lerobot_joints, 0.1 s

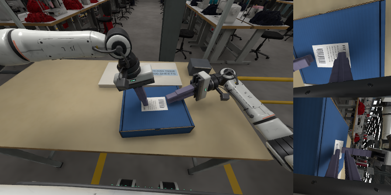R joints 44 34 -36 77 -56 92 -166, 447 -81 914, -32 92 -25, -3 26 97, 14. L joints 100 29 -96 104 -80 72 -98, 433 24 900, 3 -25 -97, -12 96 -26, 0. Torso joints 291. Base. Head 3 49. Camera 148 4 1258, 66 3 -75, 5 -100 0
{"right_j1.pos": 43.9, "right_j2.pos": 34.2, "right_j3.pos": -35.6, "right_j4.pos": 76.6, "right_j5.pos": -56.3, "right_j6.pos": 91.6, "right_j7.pos": -166.2, "right_grip.pos": 11, "left_j1.pos": 100.1, "left_j2.pos": 28.9, "left_j3.pos": -95.8, "left_j4.pos": 104.5, "left_j5.pos": -79.6, "left_j6.pos": 72.2, "left_j7.pos": -98.3, "left_grip.pos": 0, "t1.pos": 291.2, "forward.pos": 0.0, "left.pos": 0.0, "turn_left.pos": 0.0, "pan.pos": 2.9, "tilt.pos": 48.7}

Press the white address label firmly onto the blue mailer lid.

{"right_j1.pos": 44.0, "right_j2.pos": 34.2, "right_j3.pos": -35.6, "right_j4.pos": 76.5, "right_j5.pos": -56.2, "right_j6.pos": 91.7, "right_j7.pos": -166.2, "right_grip.pos": 11, "left_j1.pos": 99.8, "left_j2.pos": 28.4, "left_j3.pos": -95.9, "left_j4.pos": 104.2, "left_j5.pos": -79.8, "left_j6.pos": 71.8, "left_j7.pos": -98.2, "left_grip.pos": 0, "t1.pos": 291.1, "forward.pos": -0.1, "left.pos": 0.0, "turn_left.pos": 0.0, "pan.pos": 3.0, "tilt.pos": 48.7}
